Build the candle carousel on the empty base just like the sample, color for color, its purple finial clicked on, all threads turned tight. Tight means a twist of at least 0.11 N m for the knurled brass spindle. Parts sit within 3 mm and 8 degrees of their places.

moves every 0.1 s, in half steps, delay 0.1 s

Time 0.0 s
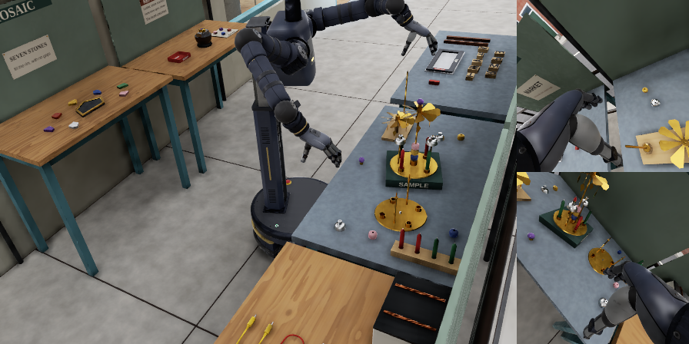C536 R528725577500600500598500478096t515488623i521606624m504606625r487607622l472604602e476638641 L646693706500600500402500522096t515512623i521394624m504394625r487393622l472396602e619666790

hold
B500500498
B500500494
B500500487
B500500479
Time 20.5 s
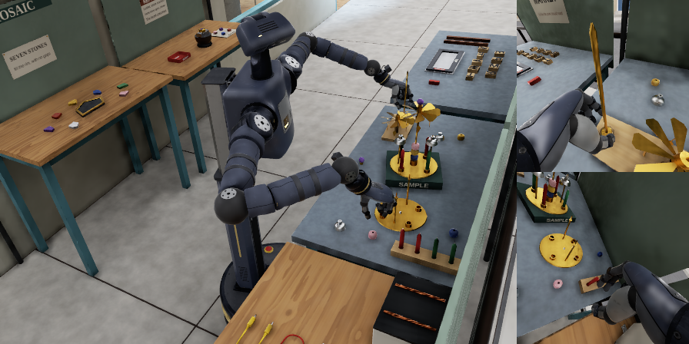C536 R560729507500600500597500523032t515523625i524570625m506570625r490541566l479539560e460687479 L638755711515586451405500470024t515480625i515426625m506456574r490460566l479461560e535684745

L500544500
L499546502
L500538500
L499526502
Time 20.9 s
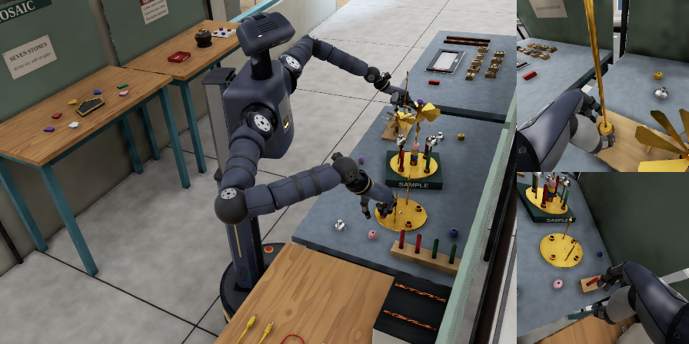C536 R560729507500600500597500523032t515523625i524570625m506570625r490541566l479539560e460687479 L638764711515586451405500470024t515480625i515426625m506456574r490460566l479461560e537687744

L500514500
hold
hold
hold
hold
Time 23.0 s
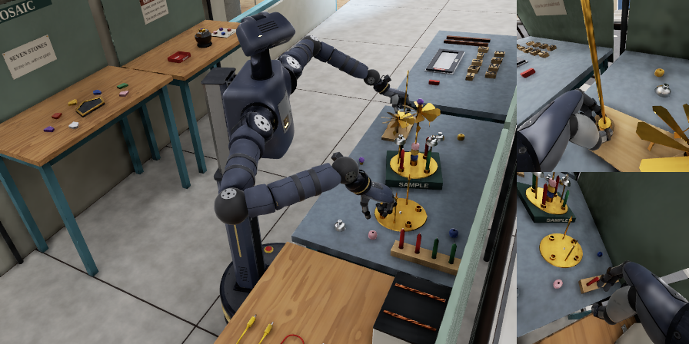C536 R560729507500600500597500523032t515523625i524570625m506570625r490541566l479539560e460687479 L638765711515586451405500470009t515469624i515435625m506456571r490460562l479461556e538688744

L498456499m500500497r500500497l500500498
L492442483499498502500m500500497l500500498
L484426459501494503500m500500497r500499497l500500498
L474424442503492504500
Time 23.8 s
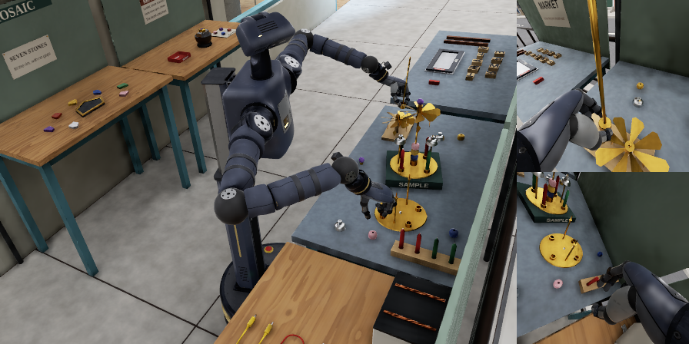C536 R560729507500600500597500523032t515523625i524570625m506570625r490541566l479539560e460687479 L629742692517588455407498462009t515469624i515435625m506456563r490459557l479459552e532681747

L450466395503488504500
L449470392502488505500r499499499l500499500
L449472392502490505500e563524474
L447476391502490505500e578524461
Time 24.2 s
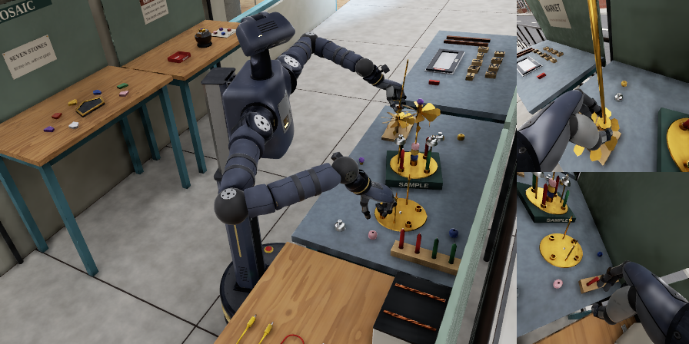C536 R560729507500600500597500523032t515523625i524570625m506570625r490541566l479539560e460687479 L619735670518589458411496454009t515469624i515435625m506455563r490458556l478458551e538684744

L447478391503490504500e591526448
L447480391503490504500
L447480391503490504500
L450482390501490503500
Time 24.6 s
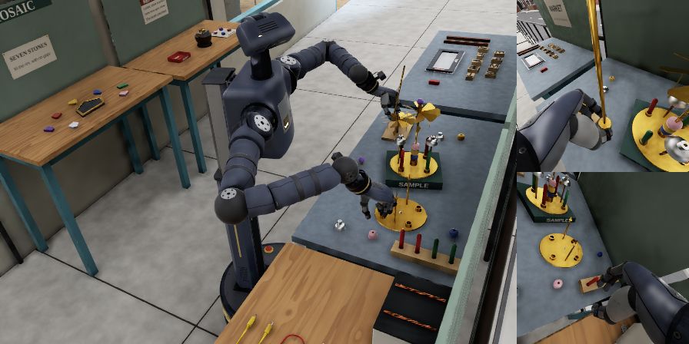C536 R560729507500600500597500523032t515523625i524570625m506570625r490541566l479539560e460687479 L607730647519590461415496448009t515469624i515435625m506455563r490458556l478458551e556690733

L453484389499490502500
L457486389500490500500e592512362
L461486391499490497500e579482360
L466488389499492497500e565452358
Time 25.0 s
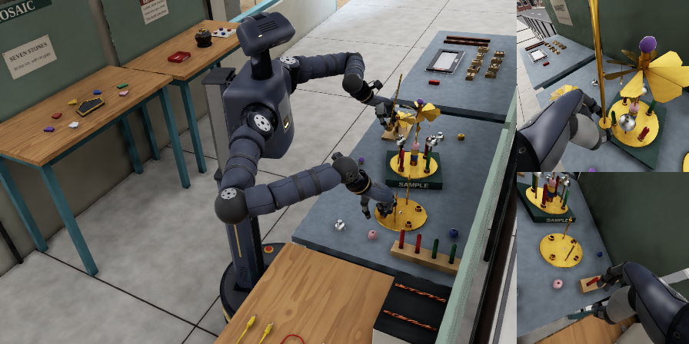C536 R560729507500600500597500523032t515523625i524570625m506570625r490541566l479539560e460687479 L598727623522590462419495441009t515469624i515435625m506455563r490458556l478458551e578696707

L470492384497492496500e549432353
L478494382497492496500e533424354
L488496379498492495500e515450359
L495500378498492495500e501484366
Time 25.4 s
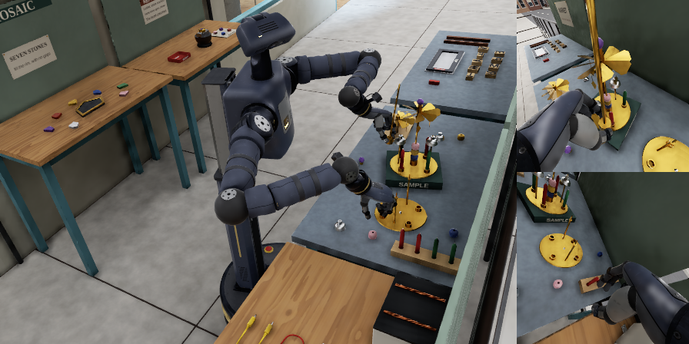C536 R560729507500600500597500523032t515523625i524570625m506570625r490541566l479539560e460687479 L592725598528589463423497436009t515469624i515435625m506455563r490458556l478458551e589683676

L500504378497492496500e491504374
L502502377497494496500e481504381
L504498378495494496500e470500384
L504504389495494496500
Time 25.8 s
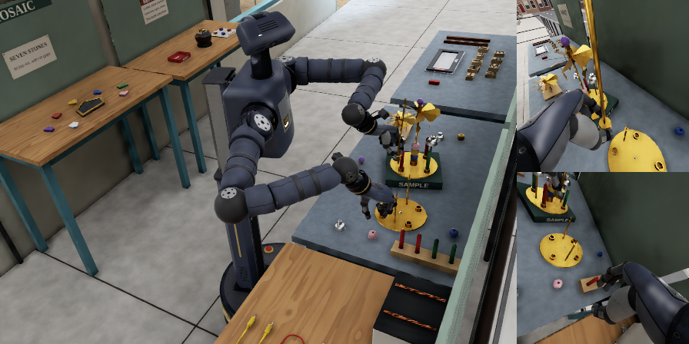C536 R560729507500600500597500523032t515523625i524570625m506570625r490541566l479539560e460686479 L593725571533587464427499432009t515469624i515435625m506455563r490458556l478458551e587681648

L504510407497496496500
L502522439499498497500
L502534472
L503530495498500499500
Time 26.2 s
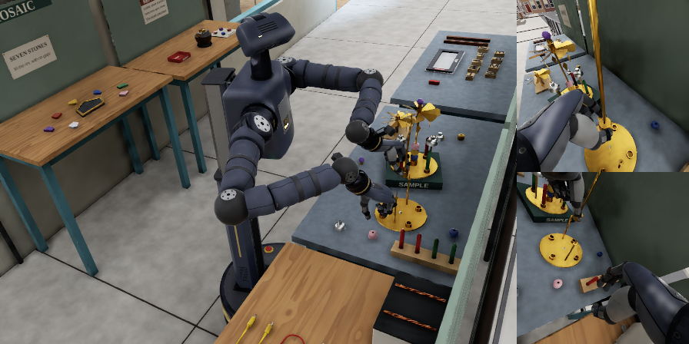C536 R560729506500600500597500523032t515523625i524570625m506570625r490541566l479539560e460687479 L593729554536586464429500429009t515469624i515435625m506455563r490458556l478458551e580683630

hold
hold
hold
L496516498502500501500
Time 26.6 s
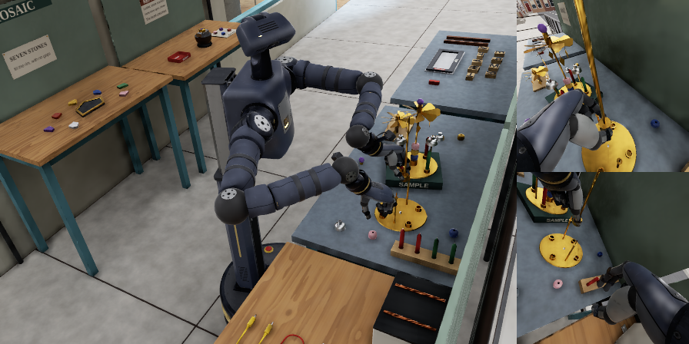C536 R560729507500600500597500523032t515523625i524570625m506570625r490541566l479539560e460687479 L593732554536586464429500429009t515469624i515435625m506455563r490458556l478458551e579685629

L495534496504500500500
L497550496504500500500e490552493
L498558499e489572499
L497566501e486580502
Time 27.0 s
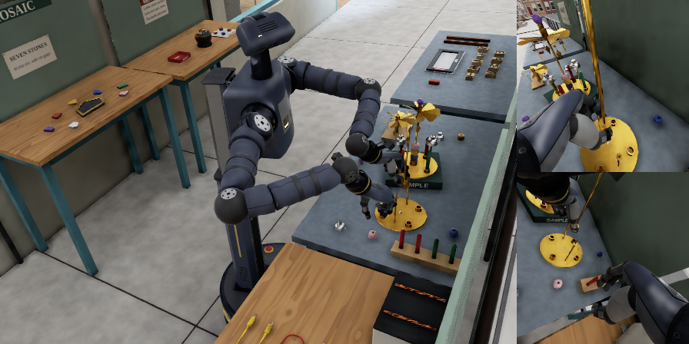C536 R560729507500600500597500523032t515523625i524570625m506570625r490541566l479539560e460687479 L593740553536587466430502429009t515469624i515435625m506455563r490458556l478458551e578691627

L497570501500500500500e483574503
L499570502e480568504
L500568500e478566505
L500558500e478560505
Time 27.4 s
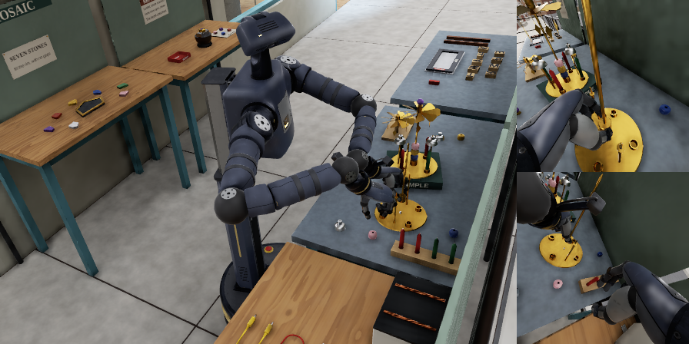C536 R560729507500600500597500523032t515523625i524570625m506570625r490541566l479539560e460687479 L593755553536587466430502429009t515469624i515435625m506455563r490458556l478458551e574707628

L499546502e480548504
L499524502e488526501
L499508502
hold
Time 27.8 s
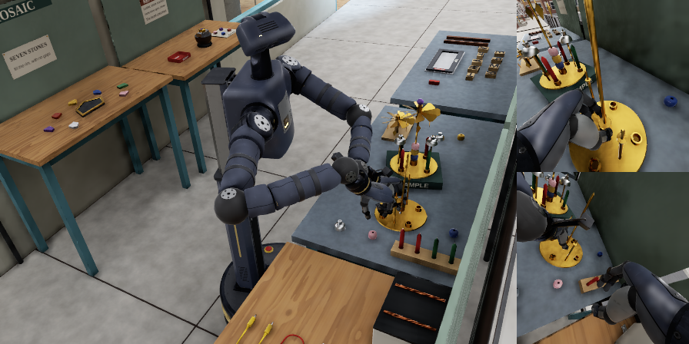C536 R560729507500600500597500523032t515523625i524570625m506570625r490541566l479539560e460687479 L593763553536587466430502429010t515469624i515435625m506455563r490458556l478458551e570717629

hold
hold
L500508500498500499500
L499516502497500496500e491520505
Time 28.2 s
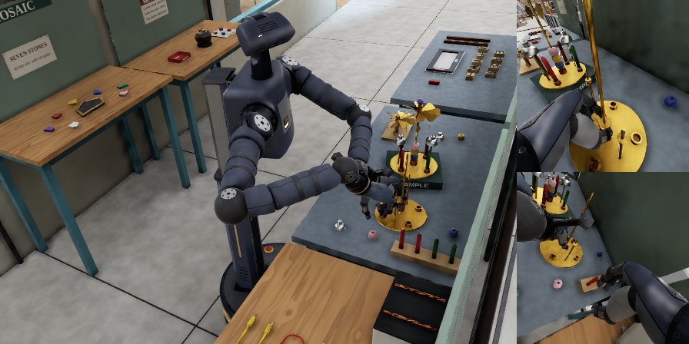C536 R560729507500600500597500523032t515523625i524570625m506570625r490541566l479539560e460687479 L593764553536587466429502429010t515469624i515435625m506455563r490458556l478458551e570717629

L499520502e487526505
L499516502e489522504
L500508500
L500502500
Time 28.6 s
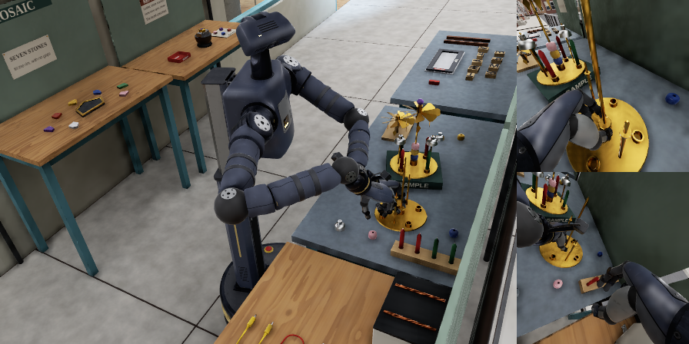C536 R560729507500600500597500523032t515523625i524570625m506570625r490541566l479539560e460687479 L593767553537586465430502429009t515469624i515435625m506455563r490458556l478458551e568721630

hold
hold
R510506507500492500500t500506500i500495500m500495500 Lt501492498i501508498
R521514517500484500500 Lt499500500i500501500
R538526527500474500500t500506500i500494500m500495500 Lt500502500i500499500
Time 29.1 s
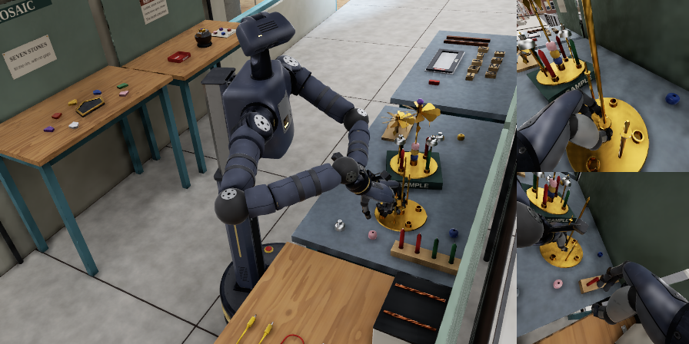C536 R560729507500600500597500523032t515523625i524570625m506570625r490541566l479539560e461688479 L593767553538586465429502429009t515469624i515435625m506455563r490458556l478458551e568722630

R549534536500464500500t500505500i500494500m500495500 Lt500503500i500498500
R557538542500456500500t500504500m500495500 Li500498500
R561538544501454498500t501509498i499495499m500496499r500500499l500500499
R563540545501454498500t500502500i500499500m500498500l500501500 L498500504
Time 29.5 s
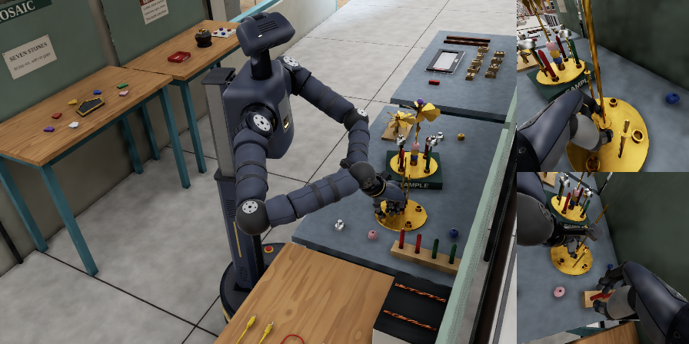C536 R570736514500600500588500548015t515532625i524561626m506562625r490540566l479539560e475700479 L593768553537586465429502429014t515472624i515432625m506455563r490458556l478458551e568722630

R562540547500454500500 L494500508t500502500i500501500m500501504r500500503l501502502
R562540547500454500500l500500501 L493500510499500502500t500503500i500501500m500502507r500501504l500501503
R561540549501454498500r500500501 L494500508i500499500m500501508r501503505l501502505
R560542546501456498500 L494500508i500499500m500500505r500501505l500501504
